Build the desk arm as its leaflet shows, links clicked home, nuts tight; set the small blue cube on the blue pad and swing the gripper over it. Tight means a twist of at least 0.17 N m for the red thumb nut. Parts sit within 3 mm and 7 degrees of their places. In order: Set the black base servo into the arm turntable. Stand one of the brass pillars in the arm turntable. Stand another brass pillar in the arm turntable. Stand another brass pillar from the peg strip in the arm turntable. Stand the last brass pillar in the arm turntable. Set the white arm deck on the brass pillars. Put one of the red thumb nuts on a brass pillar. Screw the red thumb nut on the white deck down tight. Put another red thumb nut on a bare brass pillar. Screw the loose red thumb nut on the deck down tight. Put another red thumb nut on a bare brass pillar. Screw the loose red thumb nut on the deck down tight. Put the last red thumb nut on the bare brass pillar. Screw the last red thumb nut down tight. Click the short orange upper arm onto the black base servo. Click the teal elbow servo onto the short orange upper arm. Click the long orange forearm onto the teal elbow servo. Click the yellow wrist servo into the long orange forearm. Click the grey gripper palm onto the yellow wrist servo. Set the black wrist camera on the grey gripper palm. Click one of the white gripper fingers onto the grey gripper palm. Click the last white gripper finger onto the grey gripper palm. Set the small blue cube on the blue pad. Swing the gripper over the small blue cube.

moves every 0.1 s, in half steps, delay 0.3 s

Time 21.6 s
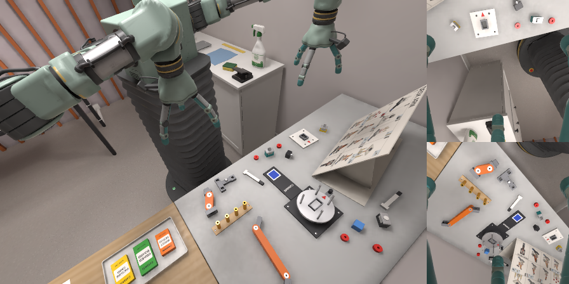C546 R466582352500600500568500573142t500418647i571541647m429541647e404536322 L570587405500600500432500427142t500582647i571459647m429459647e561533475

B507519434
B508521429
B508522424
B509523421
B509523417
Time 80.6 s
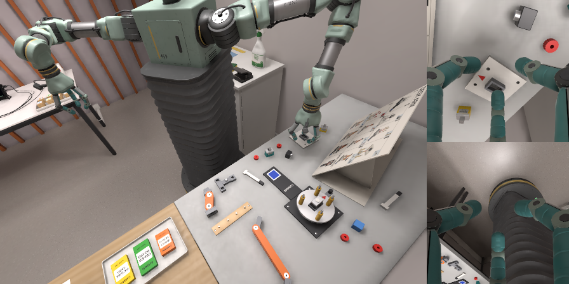C546 R337600419500600500545500589044t500470646i526515646m474515646e313542484 L576658403500600500400500496046t500531647i527485647m473484646e591536432

L517502528
L506500511500502500500
hold
hold
hold
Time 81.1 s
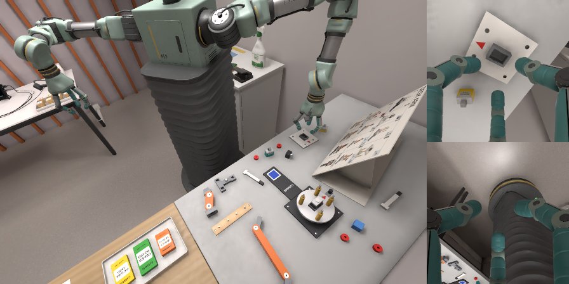C546 R337600418500600500545500589044t500470646i526515646m474515646e313542484 L583659414500600499400500504046t500531647i527485647m473484646e590534436

hold
L500498500
L502500500
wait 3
L498516502
L496534501
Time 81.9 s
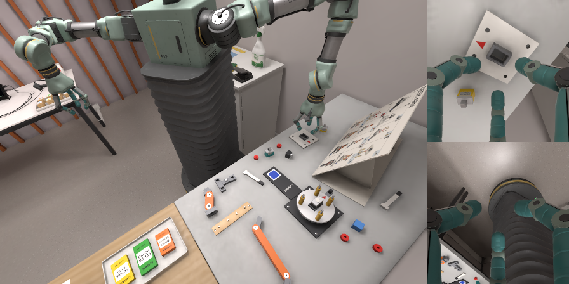C546 R337600418500600500545500589044t500470646i526515646m474515646e313542484 L583659414500600499400500504046t500531647i527485647m473484646e591534435

L494550499
L496552499
L498546500
L504536499500500498500e501532471
L502526500t500496500i495502500m503502500e495516434
L498516502t500495500m504502500e494504432
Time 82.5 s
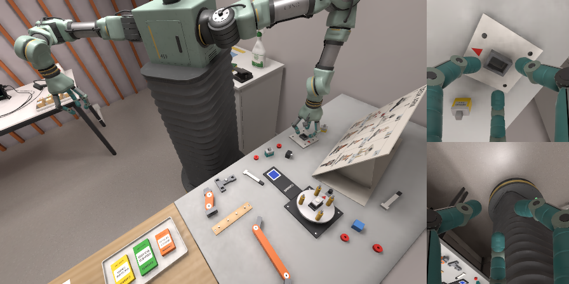C546 R337600419500600500545500589044t500470646i526515646m474515646e313542484 L582668414500600499400500504046t500531647i527485647m473484646e592543434

Lt500495500i495503500m504502500e496500454
Lt500495500i495503499m504502500e498502486
L500500502500500500500t500495500i495503499m504502500
Lt500495500i495503500m504502500
Lt500495500i500500501m504502500
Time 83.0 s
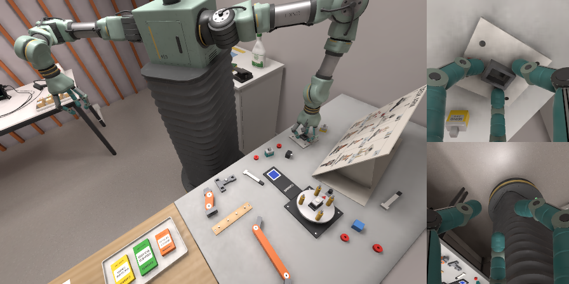C546 R337600418500600500545500589044t500470646i526515646m474515646e313542484 L582673414500600500400500504036t500526646i522487647m477486646e591545425

Lt500501500i501499500m501501500
L500498502t500493497i491506495m508506496
Lt500486493i481511489m517511490
Lm517510491
Li484509492
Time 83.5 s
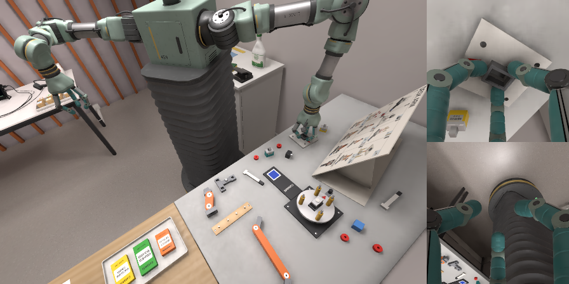C546 R337600419500600500545500589044t500470646i526515646m474515646e313543484 L582673414500600500400500504028t500522647i519489646m480488647e591545425

Lt500486494
Lm517510491
Li484510492m517511491
Li484510491
L500494502t500485493i483510491m518512490
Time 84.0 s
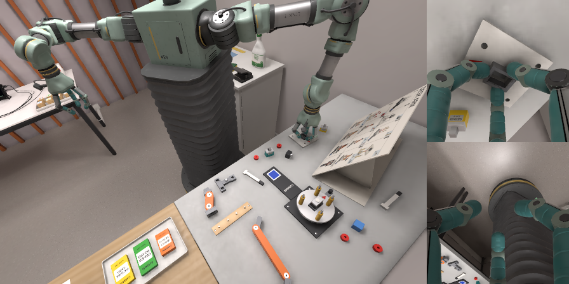C546 R338600419500600500545500589044t500470646i526515646m474515646e313543484 L582673414500600500400500504024t500520646i516490645m482488646e591545425

L500476502i483510490
L498454498500498500500i482510490m518513490
L493428481500490500500t500484492m519513489
L486412456500478500500i482511489e485418482
L477402425500464500500t500482491i480512488m521514487e478416469
